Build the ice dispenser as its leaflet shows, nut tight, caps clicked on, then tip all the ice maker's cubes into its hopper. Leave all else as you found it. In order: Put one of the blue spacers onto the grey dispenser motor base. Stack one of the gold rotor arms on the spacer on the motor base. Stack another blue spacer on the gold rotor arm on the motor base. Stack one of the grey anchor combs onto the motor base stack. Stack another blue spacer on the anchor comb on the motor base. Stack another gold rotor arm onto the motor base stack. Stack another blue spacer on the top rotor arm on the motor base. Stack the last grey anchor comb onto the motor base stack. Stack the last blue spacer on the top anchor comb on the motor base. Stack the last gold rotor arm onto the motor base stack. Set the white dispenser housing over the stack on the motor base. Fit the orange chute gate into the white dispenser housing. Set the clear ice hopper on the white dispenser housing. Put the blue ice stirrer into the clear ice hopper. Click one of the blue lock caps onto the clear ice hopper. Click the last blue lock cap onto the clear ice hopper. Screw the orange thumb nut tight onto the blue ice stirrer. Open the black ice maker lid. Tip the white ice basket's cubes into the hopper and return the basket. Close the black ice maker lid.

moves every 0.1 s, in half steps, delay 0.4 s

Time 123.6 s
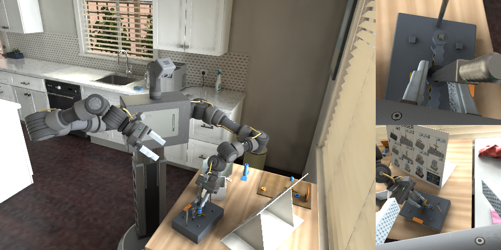C526 R480642472581558489486500401110e365622478 L523732498461583459427500569027e601674559

hold
hold
hold
hold
hold
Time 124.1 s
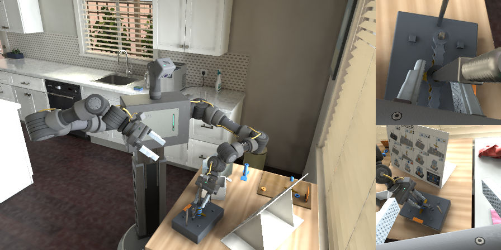C526 R480642472581557489486500401110e365622478 L523733498462583459427500569036e601675559

L500498502
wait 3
L515460517500496502500
L535424532500490502500
L560420541498486500500
L576444543498482500500
L595474540498472500500
L603498536498466500500
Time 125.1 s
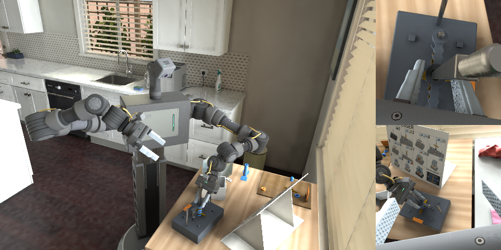C526 R480642471581558489486500401110e365622478 L525728500462583458426500567036e604669562

L608514533498464500500e536496608
L612522533496464499500e529496615
L614524534496464499500
L612524535496464499500
L612522535496466499500
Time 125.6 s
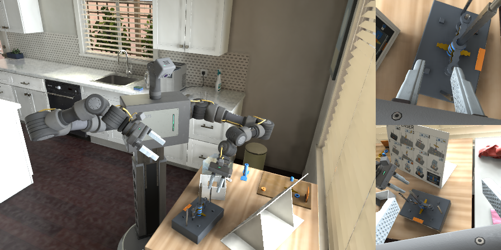C526 R480642472581557489486500401110e365622478 L544719510471582450414501552036e613664579

L614524536496466499500
L614524534496466499500
L612524533496464499500
L612524535496464499500
L612524535496466499500
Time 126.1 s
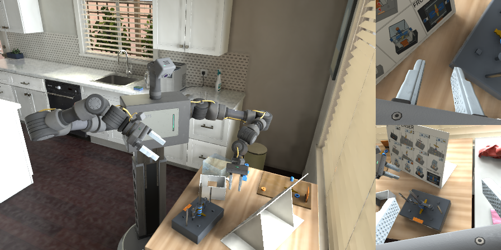C526 R480642472581557489486500401110e365622478 L572725518488580441403502523036e618663607

L614524536496466499500
L611524537496466499500
L611524537496464499500
L613524538496464499500
L613524538496464499500
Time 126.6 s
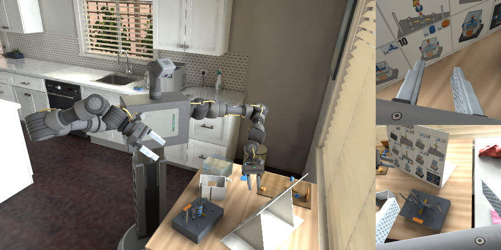C526 R480642472581557489486500401110e365622478 L601731527507578438400503492036e617659627

L611524537496466499500
L611524537496466499500
L611522537496464499500
L613522540496464499500
L611522539496464497500
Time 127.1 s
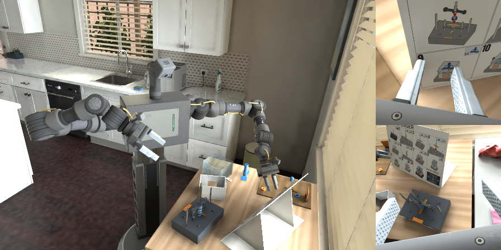C526 R480642472581557489486500401110e365622478 L633738537528576441409502459036e615656635

L609524539496466497500
L603522536496468499500
L567514524498478500500
hold
L500500500
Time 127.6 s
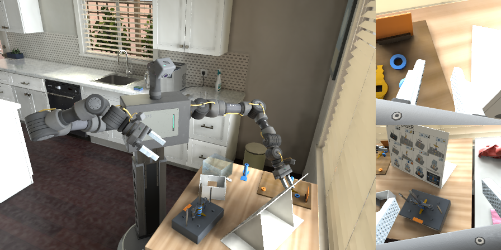C526 R480642472581557489486500401110e365622478 L658743546543574449423500436036e615658634

hold
hold
hold
hold
hold
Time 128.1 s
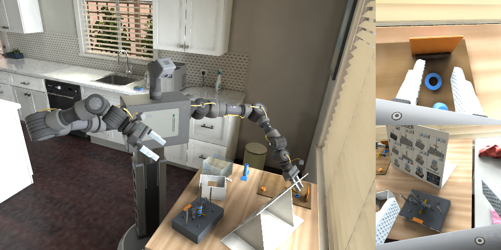C526 R480642472581558489486500401110e365622478 L673746551551573455434500425036e616661631

L500500498
hold
hold
hold
L500524502
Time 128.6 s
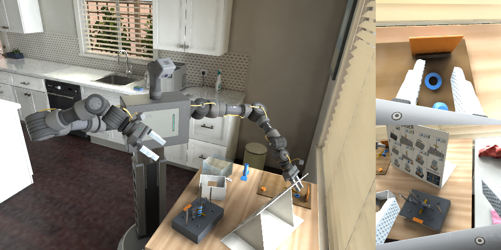C526 R480642472581558489486500401110e365622478 L673746551551573455434500425036e616661631

L500546502
L498558500
L500550498
L500534500
L500518502
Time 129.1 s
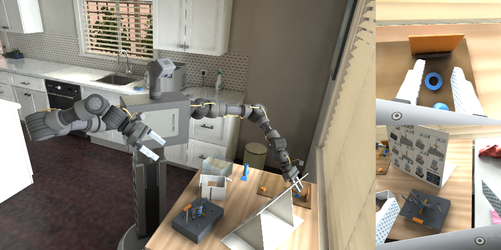C526 R480642472581557489486500401110e365622478 L673749551551573455434500425036e616661631

hold
L498502500
hold
L498502500500500500486
hold
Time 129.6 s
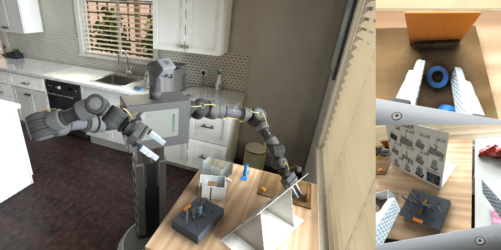C526 R480642472581558489486500401110e365622478 L673758551551573455434500425036e616667627

hold
hold
hold
hold
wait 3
L500502500502500500494
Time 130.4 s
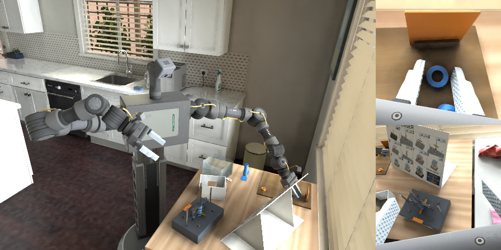C526 R480642472581557489486500401110e365622478 L673758551551573455434500425034e616667627

L489488494502504500500
L466460486500510500500
L441440478498520500500
L422442472500530500500
L406454468500536500500
L399458463500536500500
L395458462500536502500
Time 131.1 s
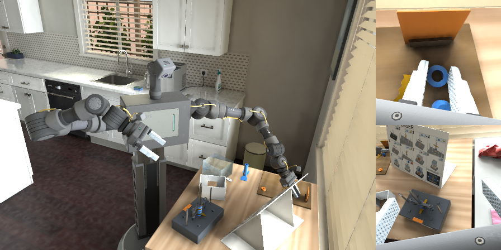C526 R480642472581558489486500401110e365622478 L668754549549573453431500428027e616663630

L395458462500536502500
L393456463500536502500
L393456463500536500500
L395458464500536500500
L395458464500536500500
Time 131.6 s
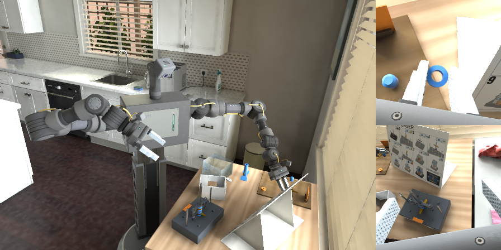C526 R480642472581558489486500401110e365622478 L644742541533573441413500452027e615656636

L395458464500536502500
L393458463500536502500
L392458465500536502500
L392456465500536500500
L394456466500536500500
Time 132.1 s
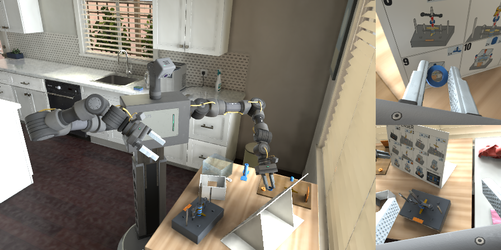C526 R480642472581558489486500401110e365622478 L617731532514573433402501481027e615655635

L394458466500536500500e509512445
L396460468500534502500
L394458468500534500500
L392458469500536500500
L394456468500536500500
